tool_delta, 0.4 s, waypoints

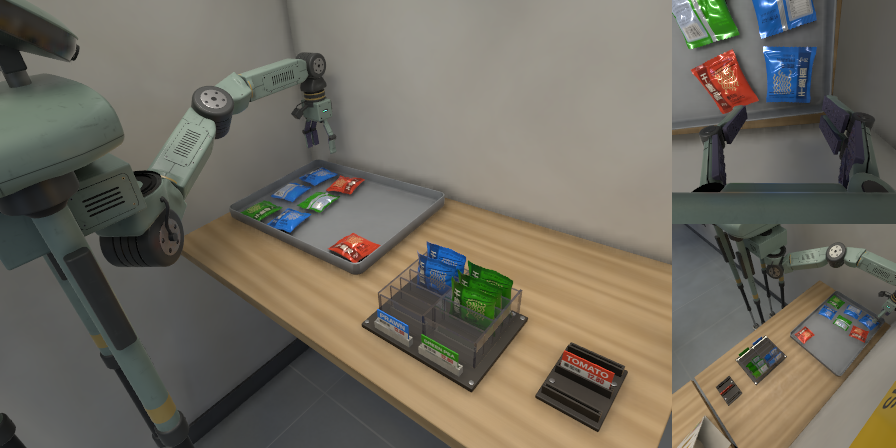R -106 506 1285, 0 100 0, -64 1 77, 92. Base. Camera 1438, -7 53 85, 99 12 0

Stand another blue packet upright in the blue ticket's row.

R496511553500500500500 B500500500
